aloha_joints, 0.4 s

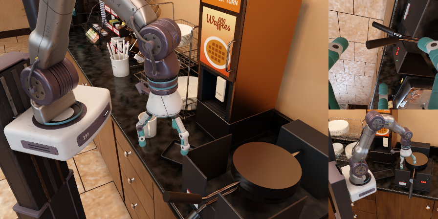R joints 9 18 113 46 -34, 382 -47 361, 5 -1 -100, 90 43 4, 98, tips 0 -56 123, 48 28 123, -48 28 123. Torso joints 904. Camera 516 -497 747, -25 80 -55, 96 29 -2
[0.149, 0.311, 1.980, 0.795, -0.598, 0.82, 0.000, -0.056, 0.123, 0.048, 0.028, 0.123, -0.048, 0.028, 0.123, 0.904]

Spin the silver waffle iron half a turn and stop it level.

[0.235, 0.514, 2.035, 0.507, -0.506, 0.82, 0.000, -0.055, 0.124, 0.048, 0.028, 0.123, -0.048, 0.028, 0.123, 0.904]
